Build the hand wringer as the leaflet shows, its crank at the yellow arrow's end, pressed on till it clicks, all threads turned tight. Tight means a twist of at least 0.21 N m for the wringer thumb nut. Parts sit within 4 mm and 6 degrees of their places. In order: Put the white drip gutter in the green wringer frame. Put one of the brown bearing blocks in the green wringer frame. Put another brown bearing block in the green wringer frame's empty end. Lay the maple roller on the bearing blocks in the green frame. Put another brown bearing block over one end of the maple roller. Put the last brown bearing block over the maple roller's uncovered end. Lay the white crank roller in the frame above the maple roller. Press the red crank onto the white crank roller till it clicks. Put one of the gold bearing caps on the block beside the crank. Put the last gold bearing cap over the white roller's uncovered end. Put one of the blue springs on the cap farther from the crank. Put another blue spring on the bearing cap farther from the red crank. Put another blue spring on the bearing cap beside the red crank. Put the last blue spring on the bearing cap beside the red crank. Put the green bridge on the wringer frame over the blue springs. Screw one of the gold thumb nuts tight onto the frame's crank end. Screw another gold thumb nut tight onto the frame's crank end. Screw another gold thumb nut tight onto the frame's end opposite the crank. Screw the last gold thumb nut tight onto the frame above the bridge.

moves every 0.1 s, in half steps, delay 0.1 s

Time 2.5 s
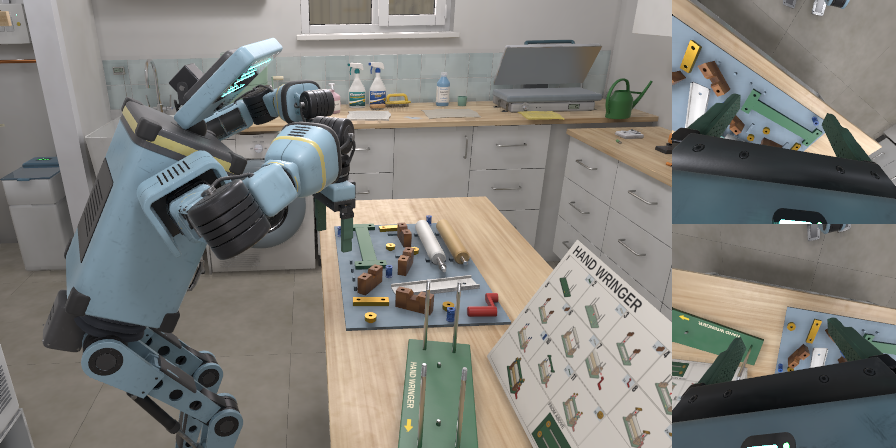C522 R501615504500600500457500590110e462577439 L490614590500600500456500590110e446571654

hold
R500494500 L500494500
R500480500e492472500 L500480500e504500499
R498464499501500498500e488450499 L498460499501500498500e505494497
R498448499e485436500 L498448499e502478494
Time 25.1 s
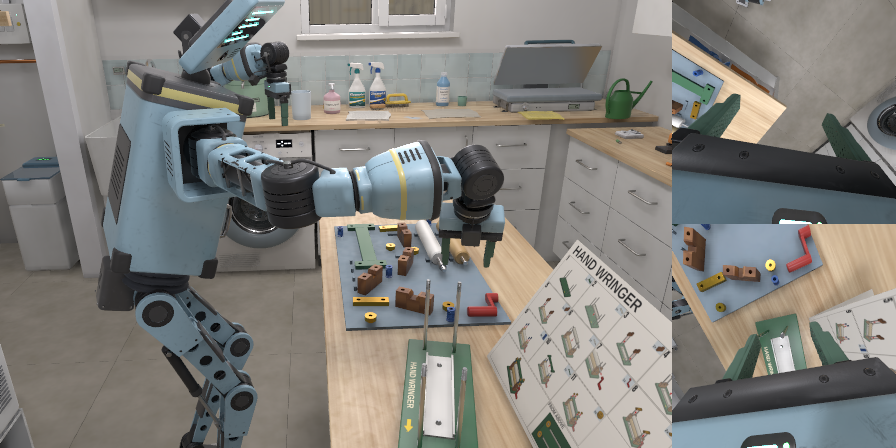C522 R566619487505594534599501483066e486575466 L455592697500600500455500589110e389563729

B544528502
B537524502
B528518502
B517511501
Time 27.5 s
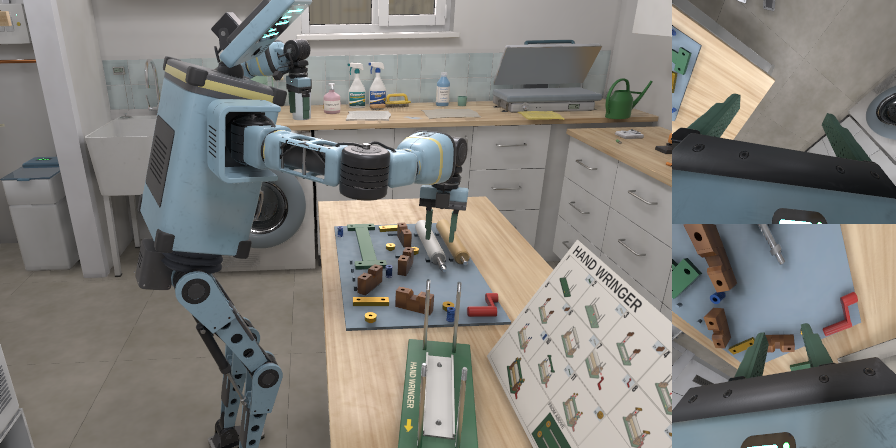C522 R563639555493598481596502474045e518579506 L469591722500600500455500589110e402563753

R459540599464508509500
R459540597466506509497e554512629
R462538585471504509500e541496623
R471532569476504506500e528490609
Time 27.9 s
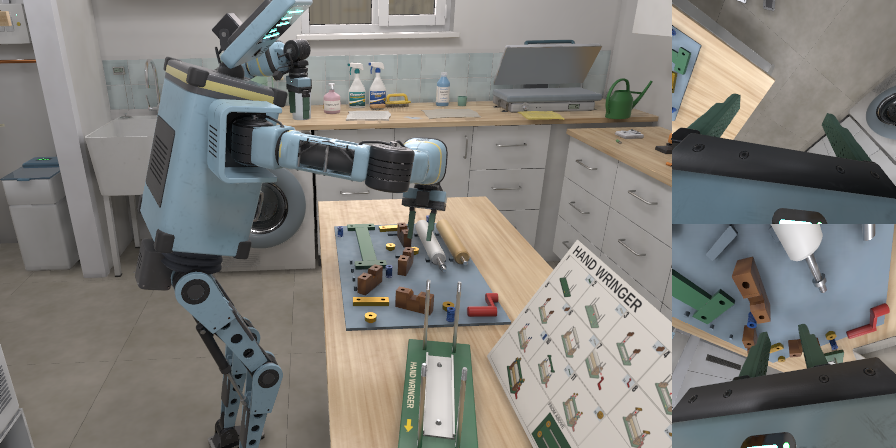C522 R554648576484589456595501468038e532583531 L469592722500600500455500589110e402563753

R483532541484504504500e517492575
R493530519493502502500e507494541
R498518506e502496515
R499506502
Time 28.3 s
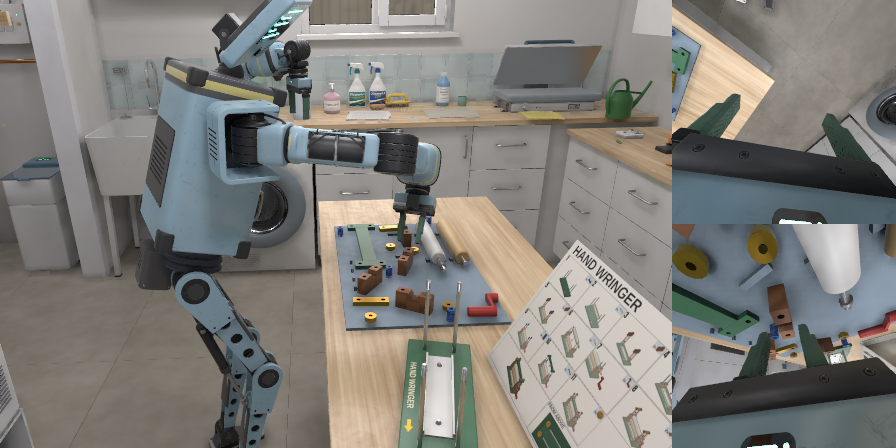C522 R550655587481581445594499466038e536582549 L469592722500600500455500589110e402563753

hold
hold
R501514498
R503528497501498498500
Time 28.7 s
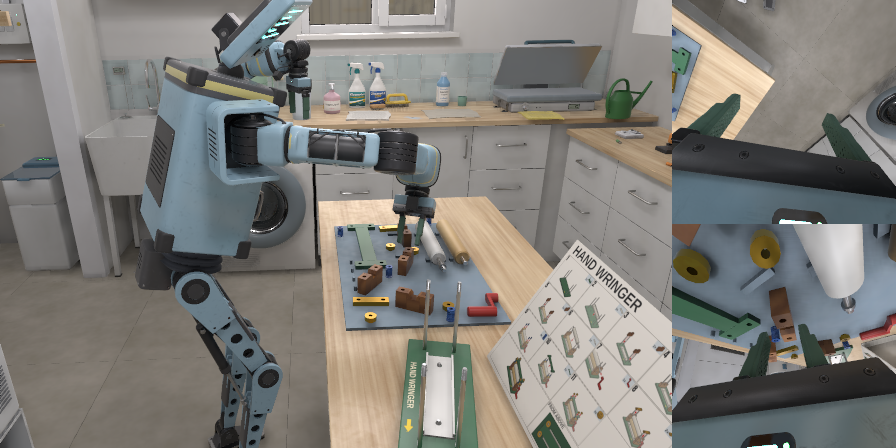C522 R550656587481582446594500466038e536581549 L469592722500600500455500589110e402563753

R503534497
R500534500
R500530500
R500526500
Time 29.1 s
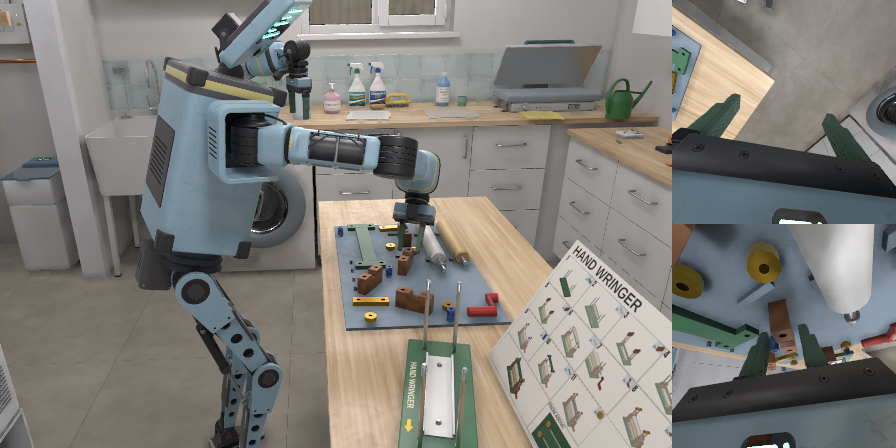C522 R550662586482582446594499467038e536585550 L469592722500600500455500589110e402563753

R500514500
R500506500
hold
R500500500500500500462
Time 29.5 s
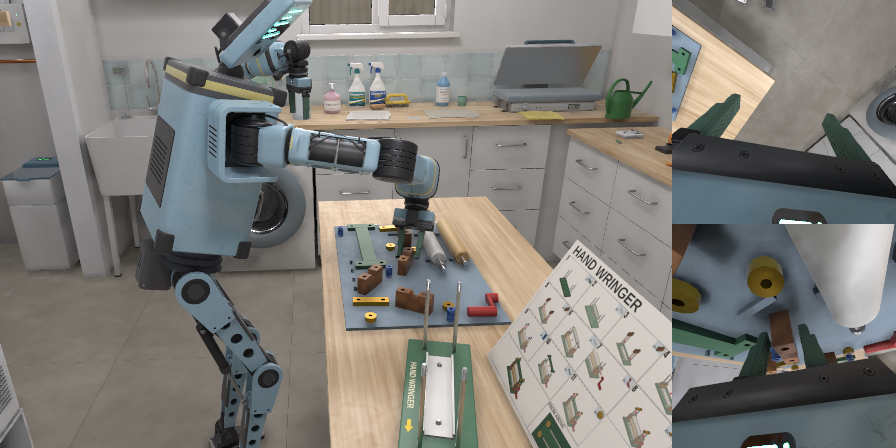C522 R550666586482582446594499467038e536587551 L469592722500600500455500589110e402563753

hold
hold
hold
hold
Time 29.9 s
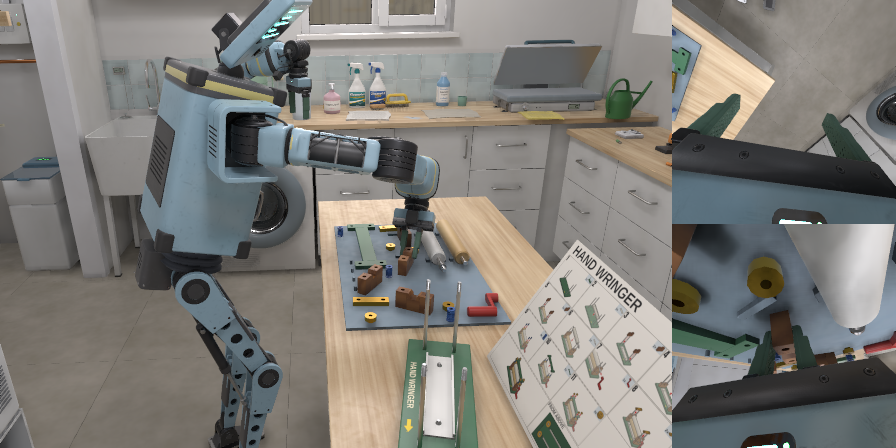C522 R550666586482582446594499467023e536587551 L469592722500600500455500589110e402563753

hold
R500482494500498500500
R498464485500494500500
R499454458500482500500
R500452432499468502500
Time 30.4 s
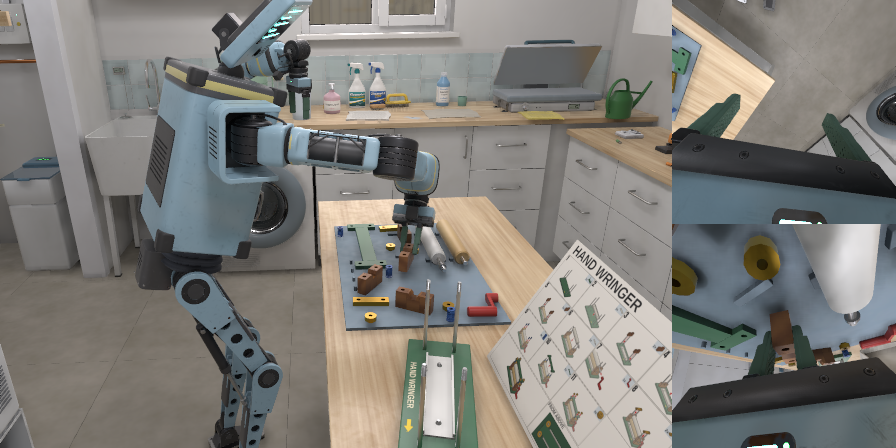C522 R550661584484582445596499471023e536584548 L469592722500600500455500589110e402563753

R500446409498458501500
R499442398498452499500
R498440394500450500500e454458382
R498440392499448502500e440466380
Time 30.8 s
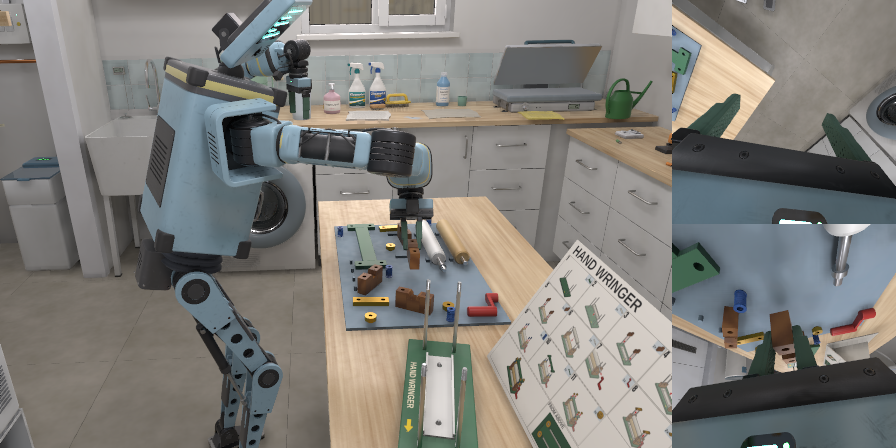C522 R550649564503582443600499503023e531576529 L469592722500600500455500589110e402563753

R498440394499448502500e423480379
R498440394498450499500
R499440396500450500500
R497442396499448502500
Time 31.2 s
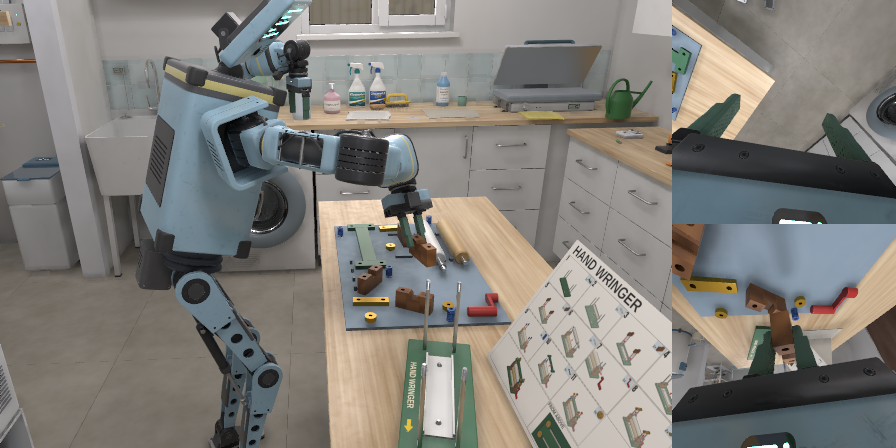C522 R550636541524582448592499540023e515572502 L469592722500600500455500589110e402563753

R497440398498448499500
R499442398498448499500
R497448396498448499500
R497454391498446499500
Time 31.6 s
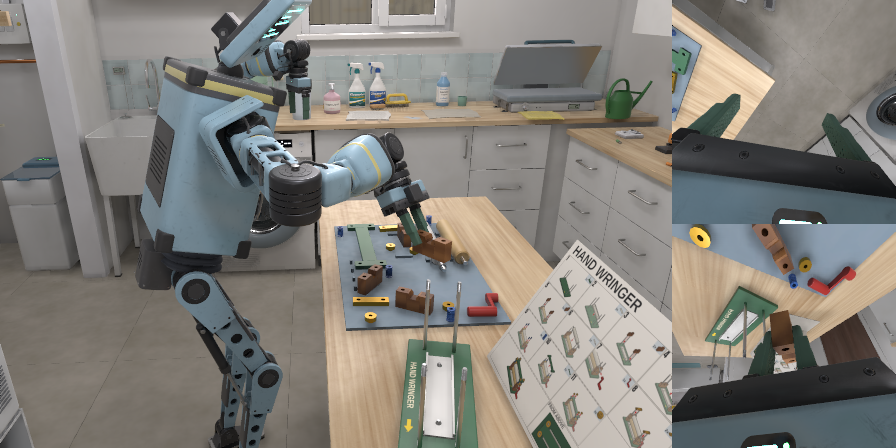C522 R550623519541582461569500572023e484582481 L469592722500600500455500589110e402563753

R497468389498444499500
R497482391499446498500
R495492403499452498500e403530505
R495498418499458498500
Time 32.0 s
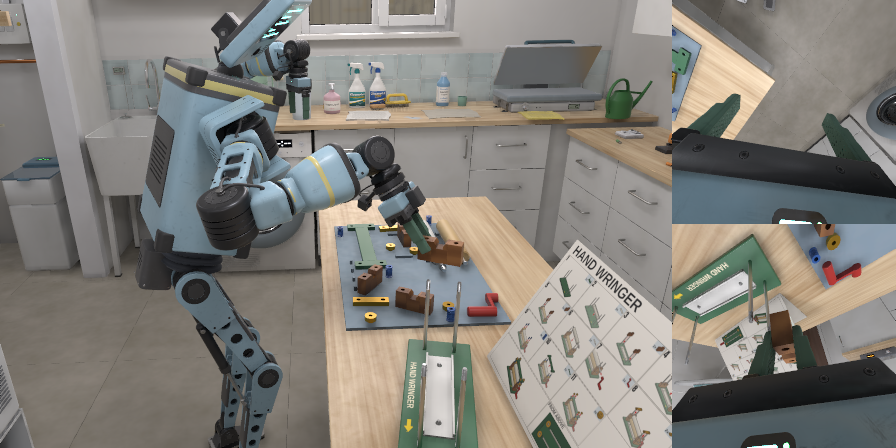C522 R549617495553582479536500593023e454590476 L469592722500600500455500589110e402563753

R497508443498470499500
R498514468498484499500
R499516487498492499500
hold
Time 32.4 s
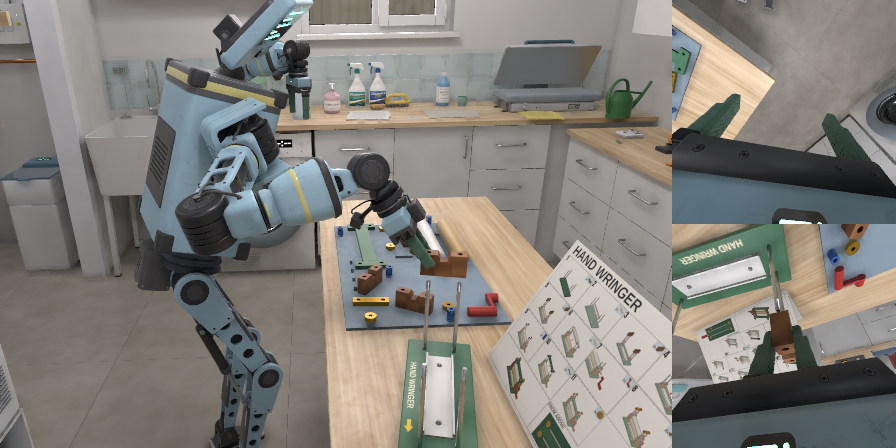C522 R548620485556582489518500598023e444593477 L469592722500600500455500589110e402564753

R500500500500500500500
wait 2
R502504501
R502508501499500502500
R502510501
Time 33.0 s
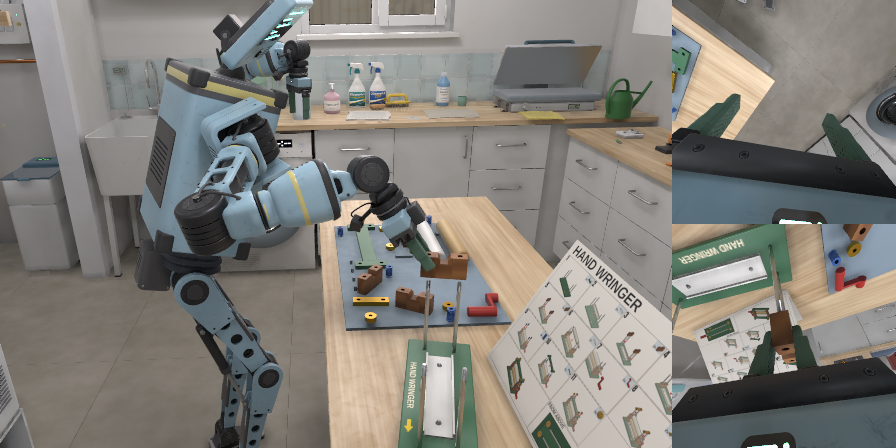C522 R548620485556582490517500598023e443593477 L469592722500600500455500589110e402564753

R502512499
R501512498
R500510500e504506501
R500510500502500501500e504506501
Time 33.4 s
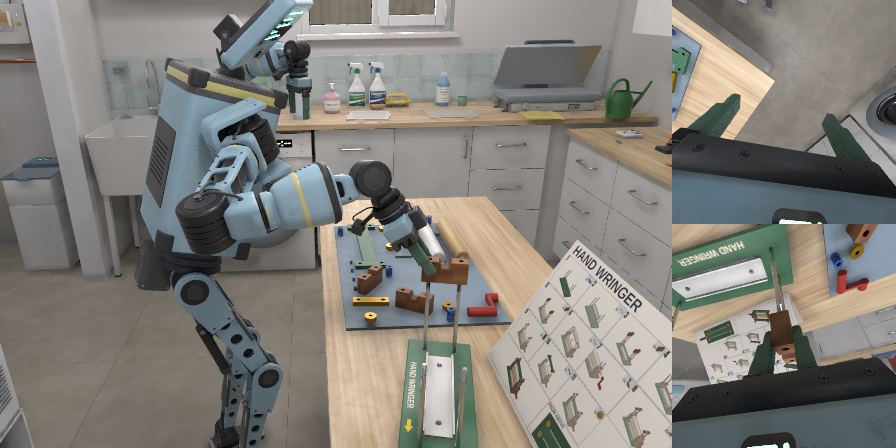C522 R549623484556582489517501598023e443593477 L469592722500600500455500589110e402564753

R500512500e499506502
R498518501499500502500
R499508502
R500506500
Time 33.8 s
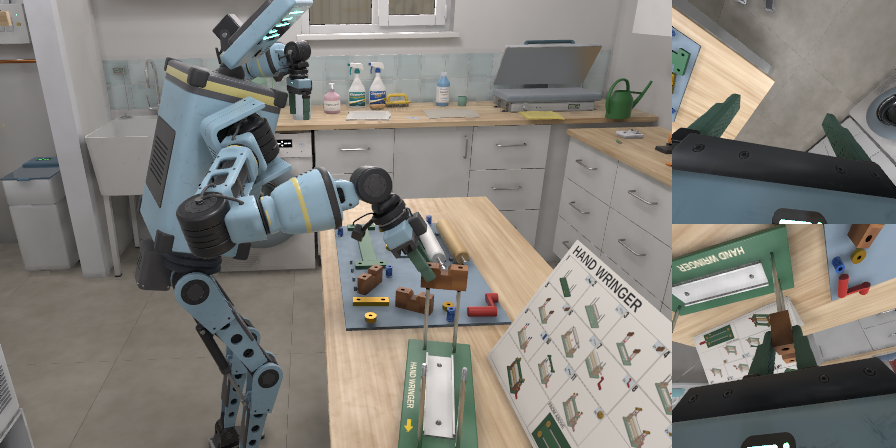C522 R549626485555583490517501598023e443595478 L469593722499600500455500589110e403564753

R500512500
R500512500
R500512500
R500510500
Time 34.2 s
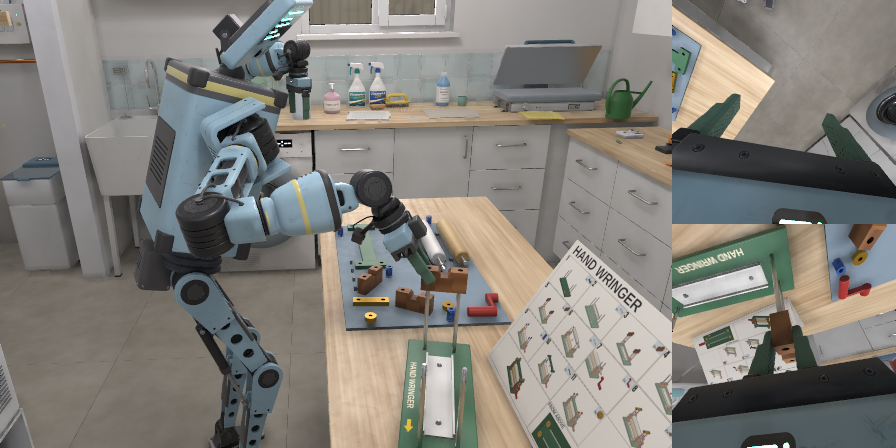C522 R549628485555583490517501598023e443595478 L469592722500600500455500589110e402564753

R500508500
hold
hold
hold
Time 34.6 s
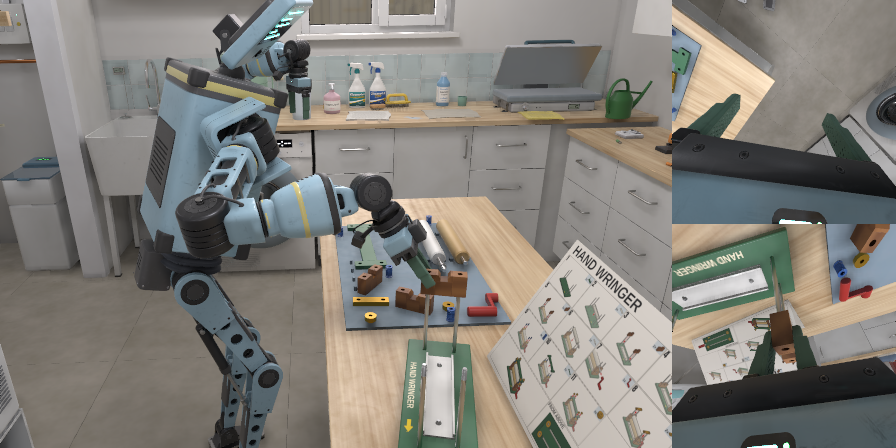C522 R549629485555583490517501598023e443595478 L469592722500600500455500589110e402564753

R500516500
R500534500e495512503
R500548500e493508502
R500556500e497486497
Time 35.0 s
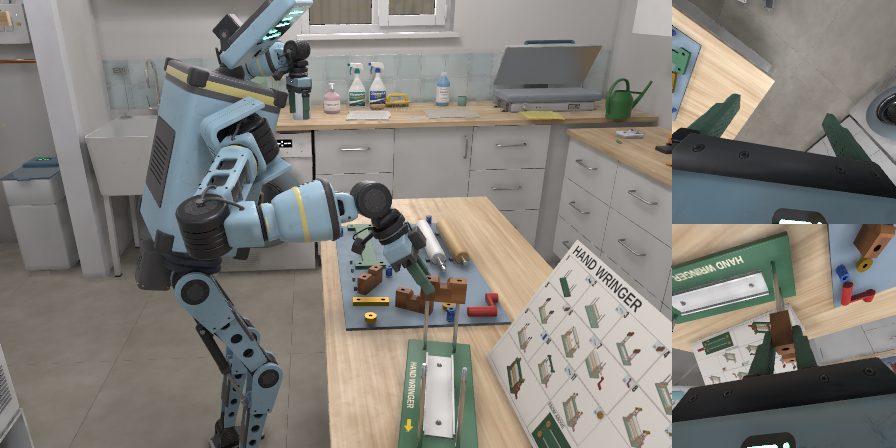C522 R549634485555583490517501598023e442596478 L469592722500600500455500589110e402563753

R498562499
R500560500e501486496
R500562500e510480494
R500560500e509490496
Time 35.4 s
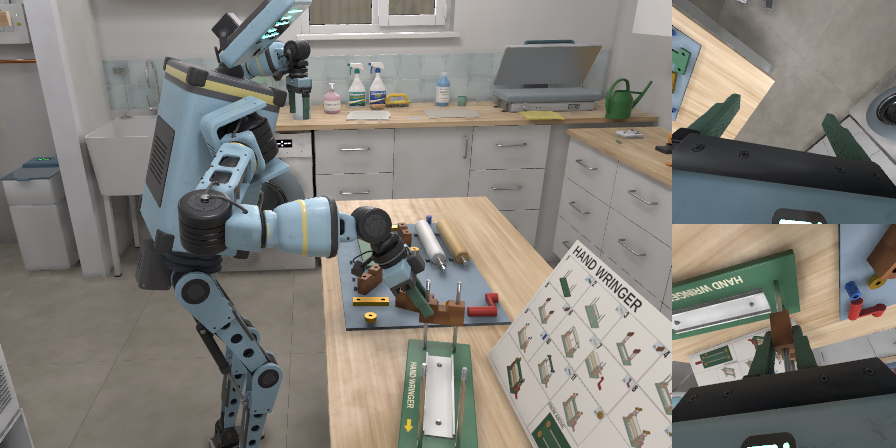C522 R549648485555583490517501598023e442593477 L469592722500600500455500589110e402563753

R500560500e508508500
R500558500e508516502
R500548500e508514502
R500534500e508512502
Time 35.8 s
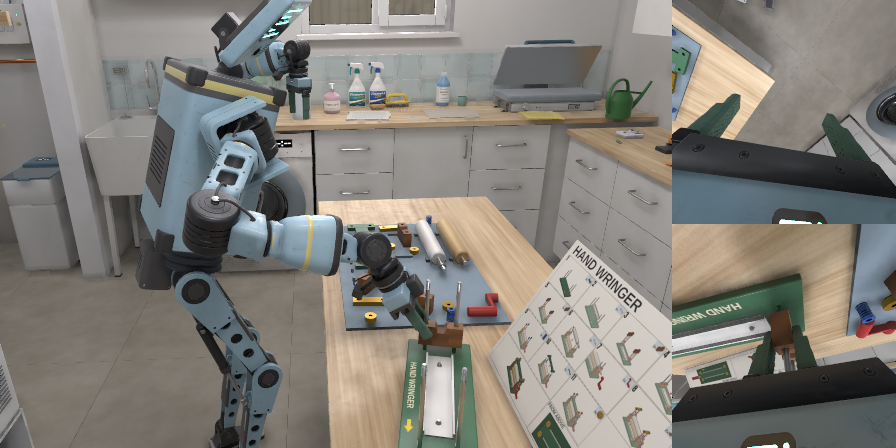C522 R549660484555583490517500599023e445594477 L469592722500600500455500589110e402563753

R499516502
hold
hold
R500500500
R500500500500500500513
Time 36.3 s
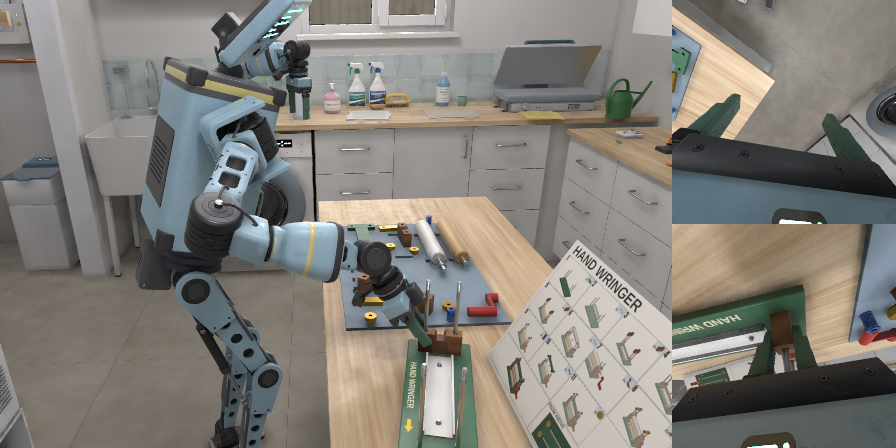C522 R549664485555583490517500599023e446595477 L469592722500600500455500589110e402563753

hold
hold
hold
R498498499
R492484500
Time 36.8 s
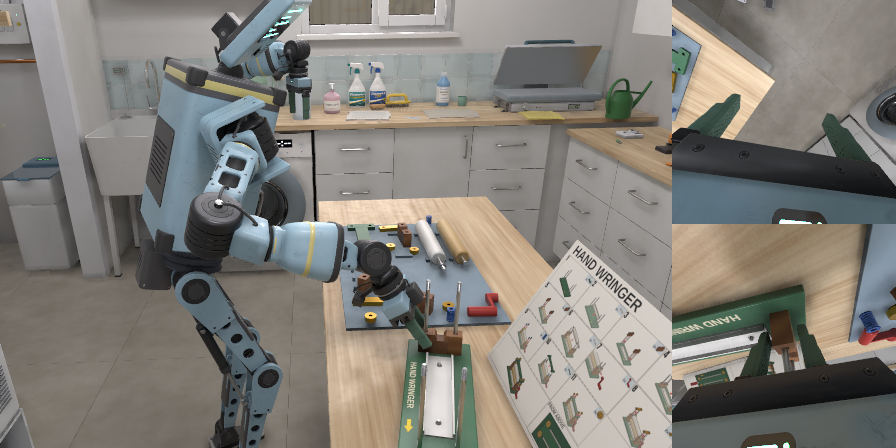C522 R549663485555583490517500599036e446595477 L469592722500600500455500589110e402563753

R481466501
R472448505e472462496
R469436506e468456497
R476442506500502500500
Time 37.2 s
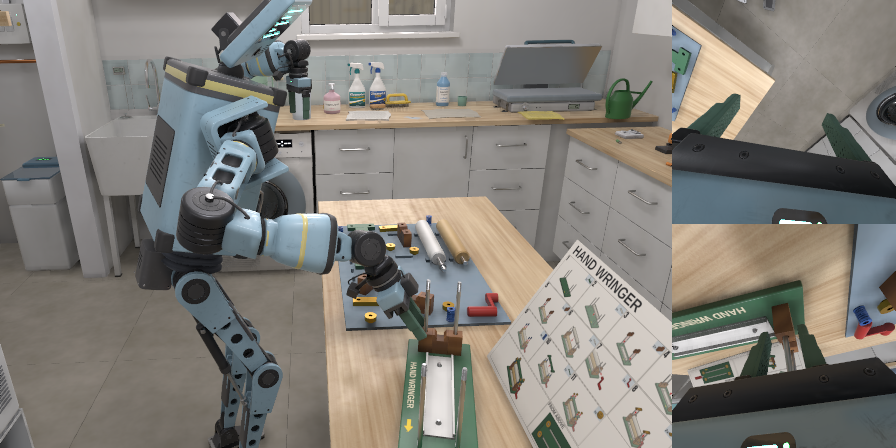C522 R545657485555583490517500599036e441591477 L469592722500600500455500589110e402563753

R484458506501506502500
R492480506508514510500
R500496508512526516500
R502504515516538523500e552504493
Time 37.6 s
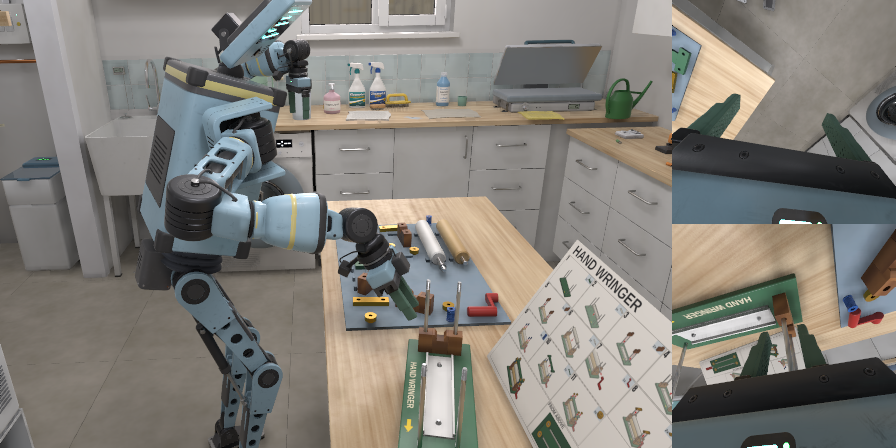C522 R541647486552585489523499597036e438586477 L469592722500600500455500589110e402563753

R503504519521548531500e564504493
R502504521524556534500e578496494
R503504526525560536500e582492497
R505502528524562534500e574496502
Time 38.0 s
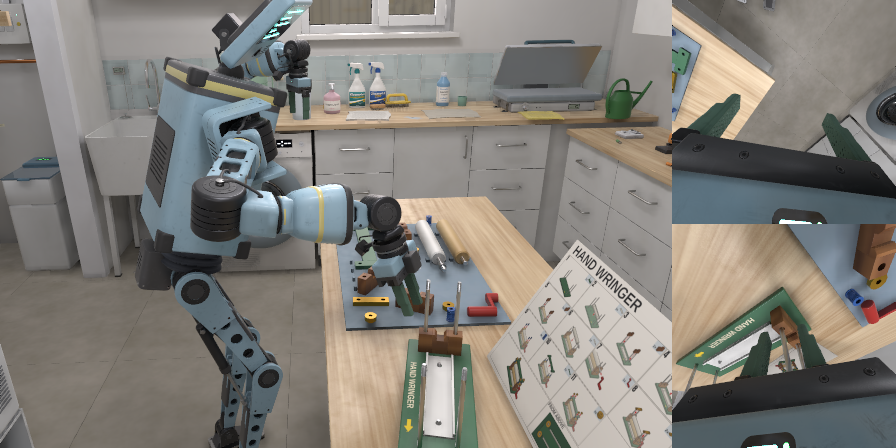C522 R541648490530595488555493583036e451586475 L469592722500600500455500589110e402563753

R505502528523566529500
R509502529519568522500
R511502530515572514500
R511504530510574509500e534498505
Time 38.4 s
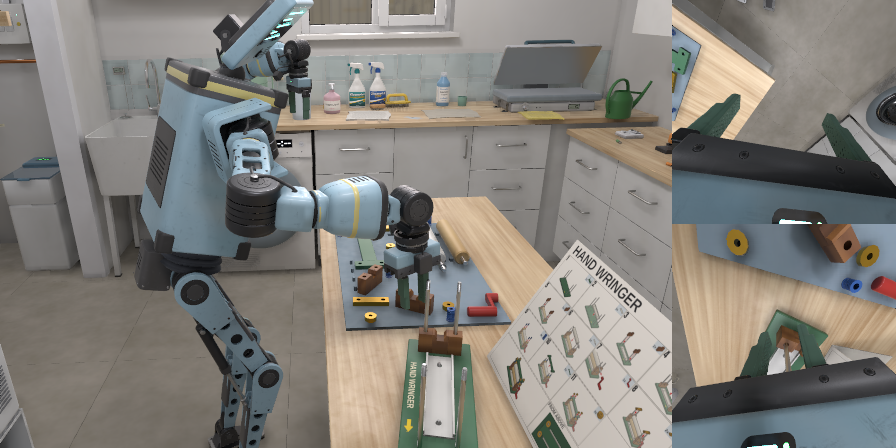C522 R543649496505600496589497546036e466584476 L469592722500600500455500589110e402564753

R513504528505574505500e528502505
R515504527501576502500e526500505
R513508526501576502500e524498504
R515504529500576500500e522496504
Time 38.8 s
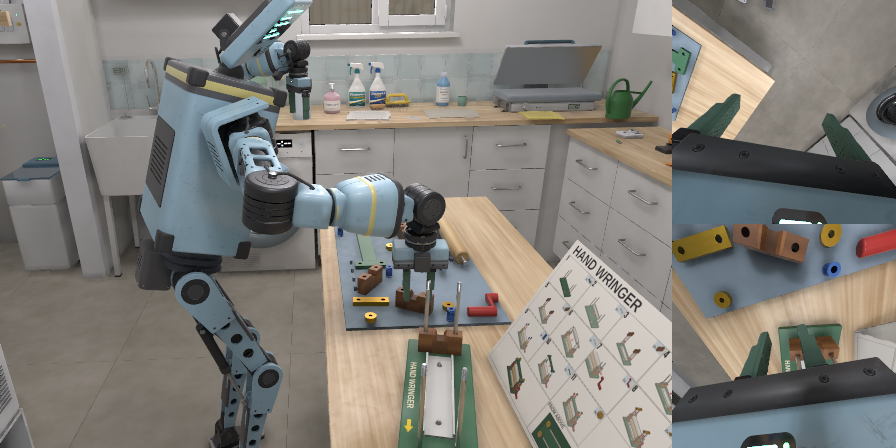C522 R545650502499600500600500492036e473584478 L469592722500600500455500589110e402563753

R515506527500576500500e523496506
R515504527500576500500e523496508
R515504529499576502500e525494507
R513504528498576506500e532492511
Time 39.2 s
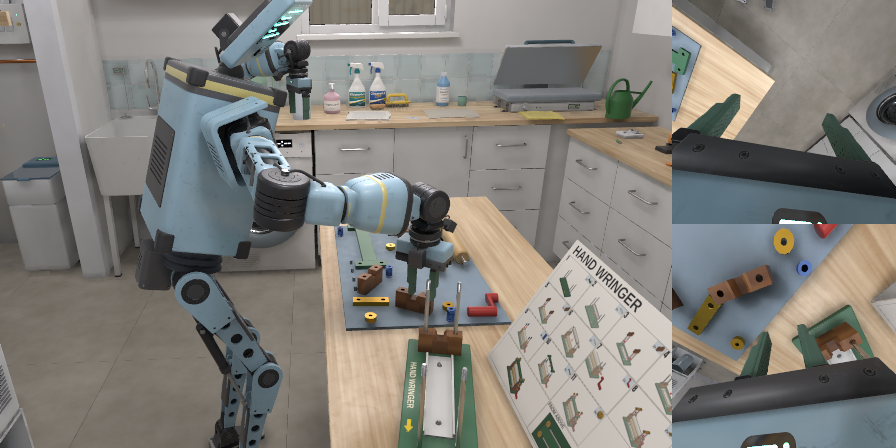C522 R549651508500600500580500440036e478583479 L469592722500600500455500589110e402563753

R511506528499574512500
R511502528499572520500
R507504527498570529500
R505504526499566535500
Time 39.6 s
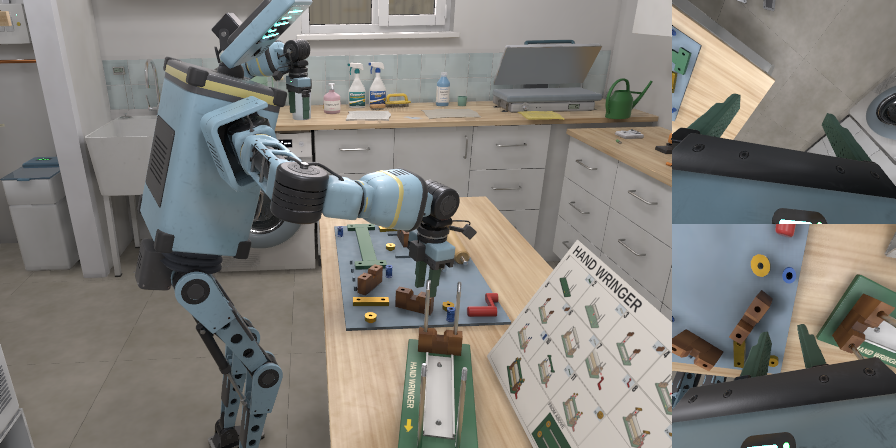C522 R551652514491600500536503407036e487580482 L469592722500600500455500589110e402563753

R503502526499564541500
R503500528501560544500
R505498528501558544500
R503498526502550538500e552492539
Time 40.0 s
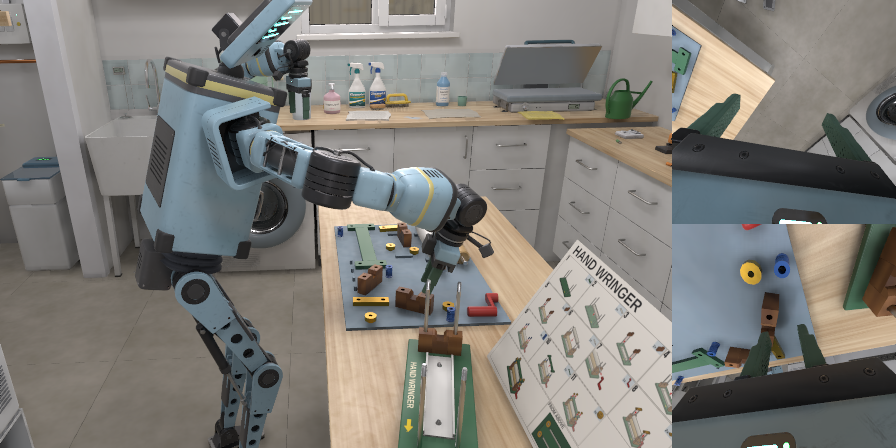C522 R552652520465593510486505401036e502577490 L469592722500600500455500589110e402563753

R504502522502540532500
R505512514501526519500
R500526506501514511500
R500520500
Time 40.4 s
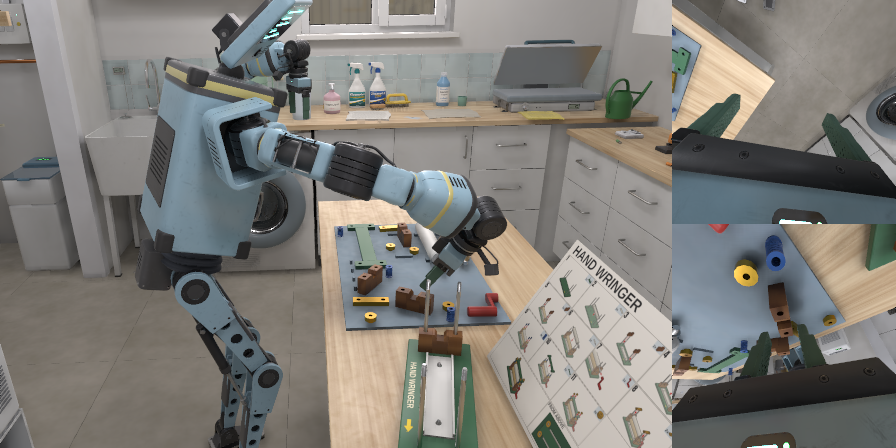C522 R553653525449583524456499410036e511577498 L469592722500600500455500589110e402563753

hold
R500500500
hold
R500502500
R498514499
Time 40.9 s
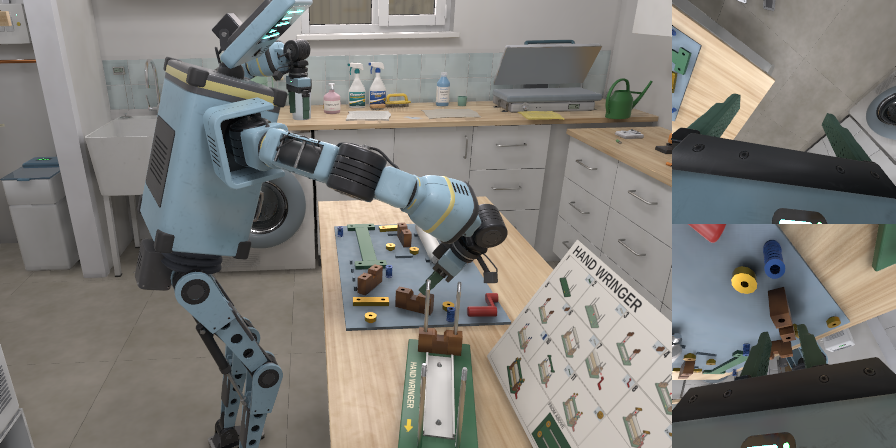C522 R553656525448582525454499411036e512577499 L469592722500600500455500589110e402563753

R498526501498500499500
R498534501
R500534500
R500532500
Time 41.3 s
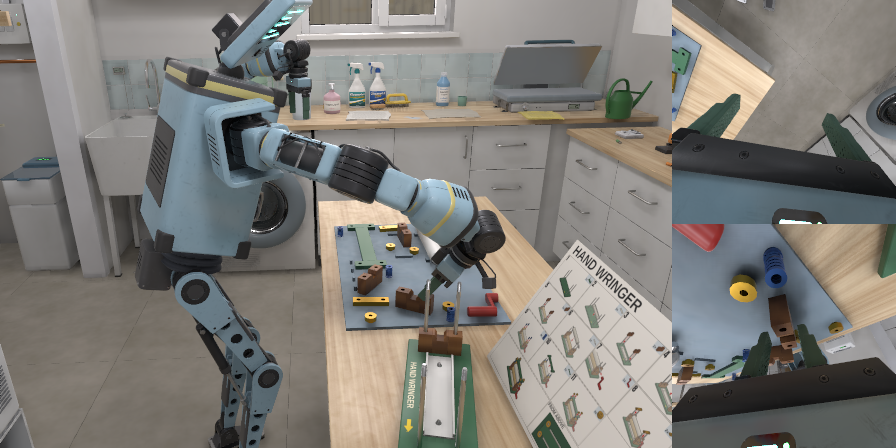C522 R552661525449582525454498411036e513579500 L469592722500600500455500589110e402563753

R500526500500500500500
R501514498
R500504500
hold
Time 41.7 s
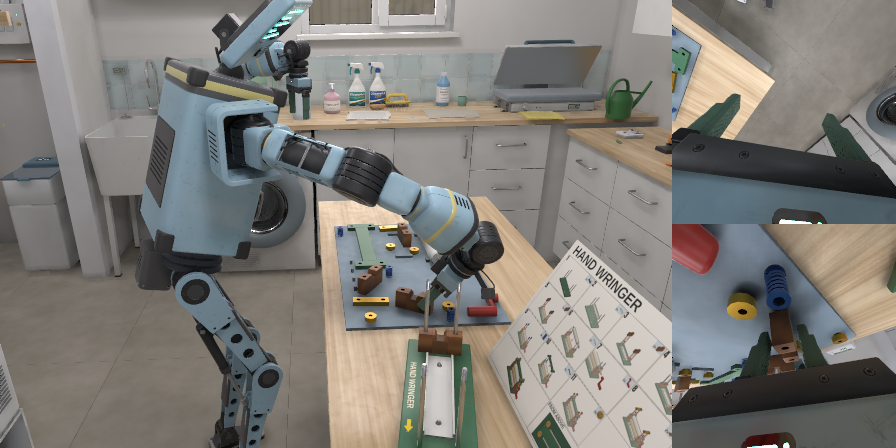C522 R552666525448582525454498411036e515581502 L469592722500600500455500589110e402563753

R500500500
hold
R500500500500500500464
hold
hold
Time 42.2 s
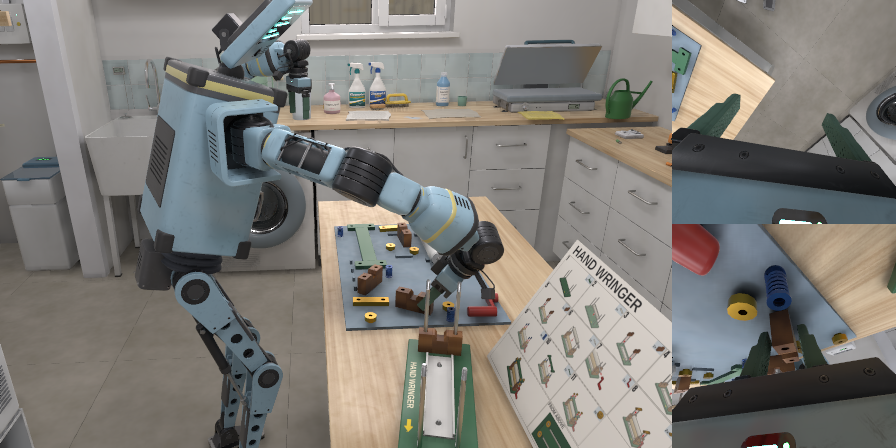C522 R552666525448582525454498411035e515581502 L469592722500600500455500589110e402563753

hold
hold
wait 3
R500480500
R499460498498502499500
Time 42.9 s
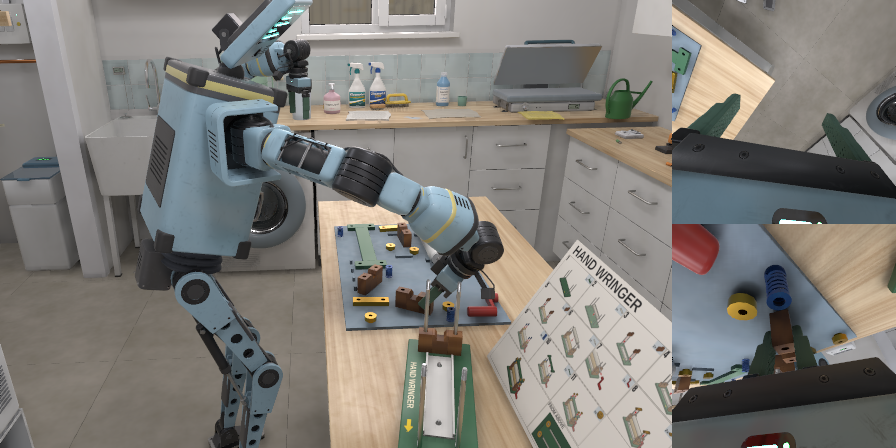C522 R552666525448582525454498411023e515581502 L469592722500600500455500589110e402563753

R492440490493512494500
R483432479485524486500
R474436466475538477500
R468446456469550471500
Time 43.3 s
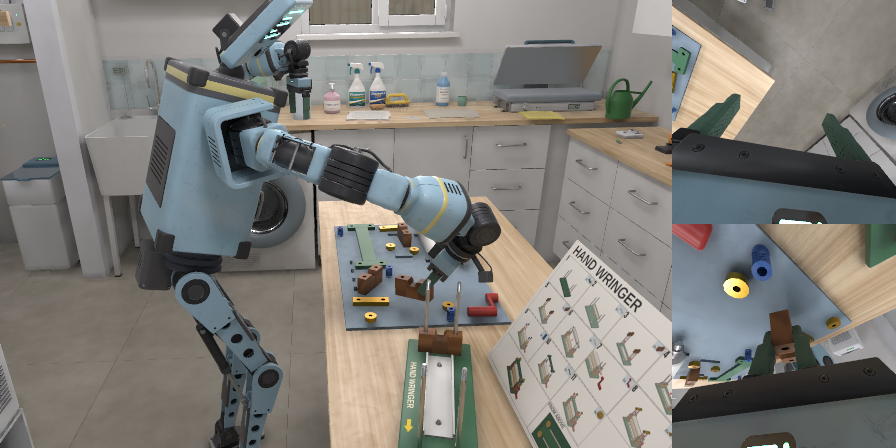C522 R551654523456587524446496416023e505577493 L469592722500600500455500589110e402563753

R466450451467556470500
R462450448467558470500
R460444443469562475500
R454438440474566482500
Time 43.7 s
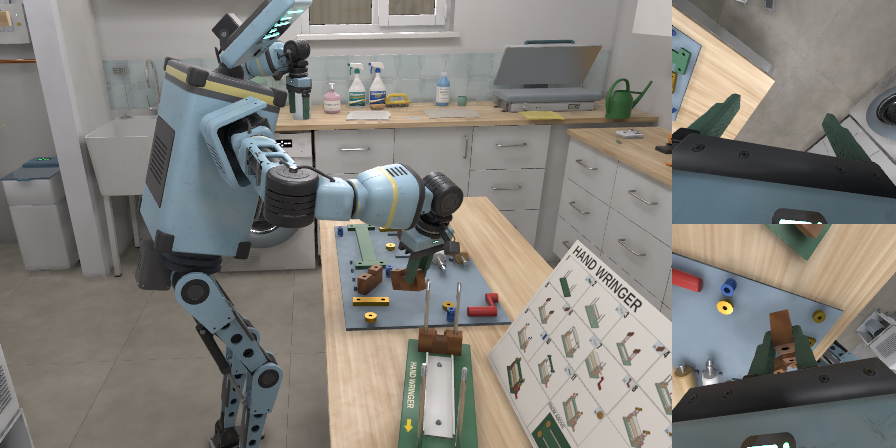C522 R544643513486598512417495445023e479583479 L469592722500600500455500589110e402563753

R450436439482570491500e421514487
R447436438489574495500e430502491
R450438432496574499500e436472493 Le500502500
R457448424499574504500e441450494
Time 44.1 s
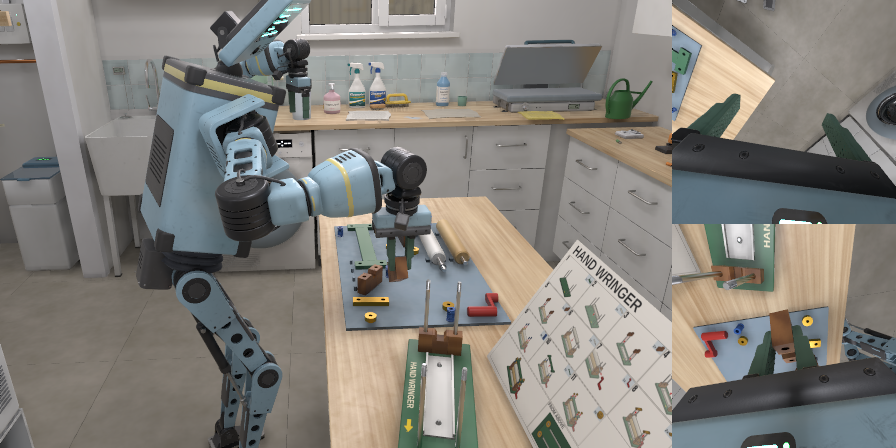C522 R533628499501600501400501495023e460586476 L469591722500600500455500589110e402562753

R472456412499576502500e455450498
R486466399500576500500e473456499
R500484386502572501500e492474500
R510496378501570498500e506490500
